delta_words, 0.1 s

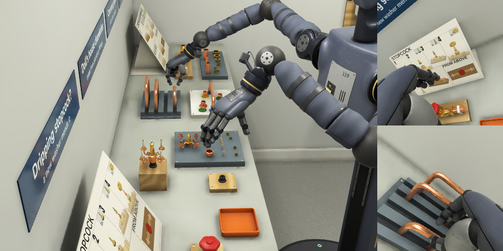R -67 819 1865, -7 100 0, -100 -7 -3, 8, tips 15 30 124, 15 63 126, 6 44 74, -10 41 66, -21 39 60. L 92 604 1036, 0 100 0, 94 0 35, 96, tips 15 12 123, 21 -106 124, 4 -106 125, -13 -107 122, -28 -104 102. Camera 933, 0 49 87, 100 1 0

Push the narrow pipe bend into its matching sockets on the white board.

R down 19 tipaway 0 open 1t500500500i500500500m500500500r500500499l500500500 L right 0 tipaway 0
